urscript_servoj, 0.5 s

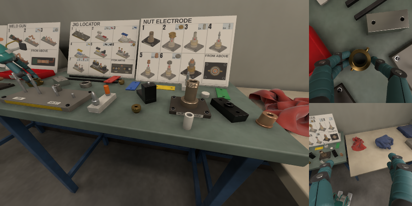R joints 11 88 65 142 -75 93 -45, 289 -308 374, 79 18 -59, 23 -97 2, 126, tips 0 -75 146, 12 74 147, -12 74 147. L joints 79 116 -129 66 -18 49 -171, 212 763 23, 32 -5 -94, -18 -98 -1, 47, tips 0 33 146, 12 -31 147, -12 -32 147. Torso joints 484. Base. Head 37 31. Camera 180 54 182, 68 52 -52, 61 -80 0
servoj([0.1893, 1.5401, 1.1322, 2.4859, -1.3086, 1.6292, -0.7820]) # right
rq_move(0) # right
set_thumb([0.000, -0.075, 0.146]) # right
set_index([0.012, 0.074, 0.147]) # right
set_middle([-0.012, 0.074, 0.147]) # right
servoj([1.3861, 2.0175, -2.2524, 1.1581, -0.3162, 0.8541, -2.9882]) # left
rq_move(160) # left
set_thumb([0.000, 0.033, 0.146]) # left
set_index([0.012, -0.031, 0.147]) # left
set_middle([-0.012, -0.032, 0.147]) # left
set_torso([0.484])
set_base([0.000, 0.000, 0.0000])
set_head([0.6501, 0.5496])

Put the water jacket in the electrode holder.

servoj([1.3863, 2.0182, -2.2517, 1.1588, -0.3173, 0.8543, -2.9874]) # left
rq_move(202) # left
set_thumb([0.000, 0.008, 0.138]) # left
set_index([0.012, -0.012, 0.141]) # left
set_middle([-0.012, -0.013, 0.142]) # left
set_head([0.6473, 0.5482])
